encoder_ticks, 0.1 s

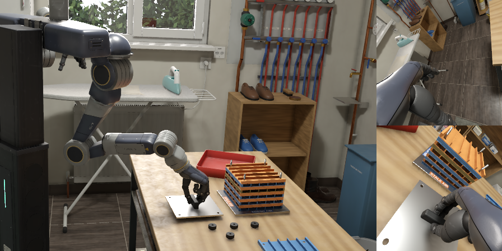R joints 77 -20 -16 117 14 -66 -34, 286 -407 38, 0 -1 -100, 85 -53 1, 11, tips 15 32 124, 23 58 125, 6 58 126, -10 42 56, -22 42 51. L joints -95 -66 144 125 79 -113 19, 336 358 363, 0 0 -100, -100 0 0, 96, tips 15 12 123, 21 -106 124, 4 -106 125, -13 -107 122, -28 -104 102. Torso joints 657. Base. Camera -905 -1399 746, 72 63 -28, 67 -74 6
2925,1824,1869,3382,2210,1296,1666,11,15,32,124,23,58,125,6,58,126,-10,42,56,-22,42,51,972,1294,3682,3465,2947,765,2259,96,15,12,123,21,-106,124,4,-106,125,-13,-107,122,-28,-104,102,657,0,0,2048

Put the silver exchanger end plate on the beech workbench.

2921,1818,1874,3361,2214,1325,1656,0,17,47,120,22,50,123,5,50,122,-11,42,56,-21,42,51,973,1295,3682,3466,2947,765,2258,96,15,12,123,21,-106,124,4,-106,125,-13,-107,122,-28,-104,102,657,0,0,2048
